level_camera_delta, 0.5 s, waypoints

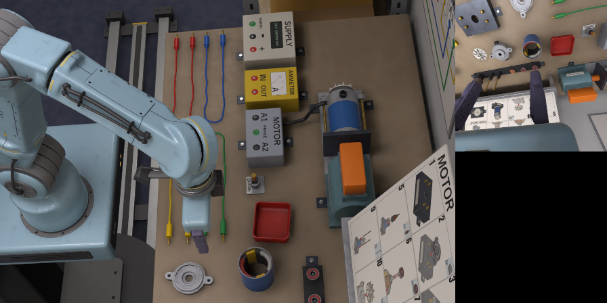R -173 1142 605, 0 100 0, 0 0 100, 72. Camera 1434, -10 84 53, 99 11 0

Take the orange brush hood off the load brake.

R541510520499522500500
